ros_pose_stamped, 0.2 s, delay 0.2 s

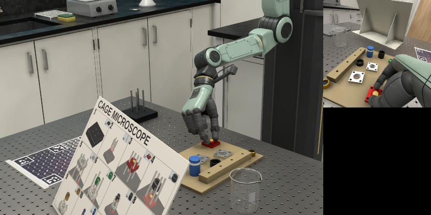R 495 102 37, 0 42 -91, 100 4 2, 7, tips 20 37 149, 21 75 150, 8 52 86, -13 48 75. Camera 1519 1018 660, -63 -69 -36, -73 68 -3
pose: {position: {x: 0.4947, y: 0.1015, z: 0.0370}, orientation: {x: -0.673, y: -0.707, z: -0.157, w: 0.150}}
gripper: {position: 0.0075}
thumb: {thumb_x: 0.0198, thumb_y: 0.0366, thumb_z: 0.1486}
index: {index_x: 0.0208, index_y: 0.0749, index_z: 0.1503}
middle: {middle_x: 0.0083, middle_y: 0.0515, middle_z: 0.0855}
ring: {ring_x: -0.0132, ring_y: 0.0484, ring_z: 0.0753}

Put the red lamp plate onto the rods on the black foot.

pose: {position: {x: 0.4928, y: 0.0430, z: 0.0702}, orientation: {x: -0.677, y: -0.704, z: -0.155, w: 0.151}}
gripper: {position: 0.0000}
thumb: {thumb_x: 0.0198, thumb_y: 0.0406, thumb_z: 0.1476}
index: {index_x: 0.0218, index_y: 0.0699, index_z: 0.1493}
middle: {middle_x: 0.0083, middle_y: 0.0529, middle_z: 0.0811}
ring: {ring_x: -0.0132, ring_y: 0.0494, ring_z: 0.0723}
